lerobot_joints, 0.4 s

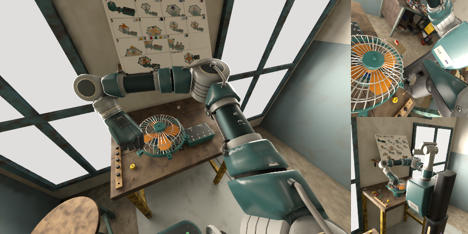R joints 102 14 -95 92 131 -112 -130, 352 14 150, 1 2 -100, -86 -51 -2, 1, tips 15 36 124, 16 59 125, 7 45 63, -10 42 56, -22 42 51. Torso joints 562. Base. Head -21 43. Camera 70 -31 498, 71 -26 -66, -36 -93 -2
{"j1.pos": 102.3, "j2.pos": 14.2, "j3.pos": -95.2, "j4.pos": 91.5, "j5.pos": 131.4, "j6.pos": -112.0, "j7.pos": -129.5, "grip.pos": 1, "thumb_x.pos": 14.9, "thumb_y.pos": 35.9, "thumb_z.pos": 124.0, "index_x.pos": 15.8, "index_y.pos": 58.8, "index_z.pos": 125.3, "middle_x.pos": 6.6, "middle_y.pos": 45.1, "middle_z.pos": 63.0, "ring_x.pos": -10.4, "ring_y.pos": 42.4, "ring_z.pos": 55.8, "little_x.pos": -21.9, "little_y.pos": 42.0, "little_z.pos": 50.9, "t1.pos": 562.0, "forward.pos": 0.0, "left.pos": 0.0, "turn_left.pos": 0.0, "pan.pos": -20.8, "tilt.pos": 43.5}

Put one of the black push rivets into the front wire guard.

{"j1.pos": 101.9, "j2.pos": 13.8, "j3.pos": -95.3, "j4.pos": 91.4, "j5.pos": 131.1, "j6.pos": -111.6, "j7.pos": -129.4, "grip.pos": 1, "thumb_x.pos": 16.8, "thumb_y.pos": 52.1, "thumb_z.pos": 118.0, "index_x.pos": 18.7, "index_y.pos": 42.9, "index_z.pos": 119.1, "middle_x.pos": 6.6, "middle_y.pos": 45.1, "middle_z.pos": 62.8, "ring_x.pos": -10.6, "ring_y.pos": 42.7, "ring_z.pos": 55.4, "little_x.pos": -21.4, "little_y.pos": 41.3, "little_z.pos": 51.0, "t1.pos": 562.0, "forward.pos": 0.0, "left.pos": 0.0, "turn_left.pos": 0.0, "pan.pos": -20.8, "tilt.pos": 43.5}
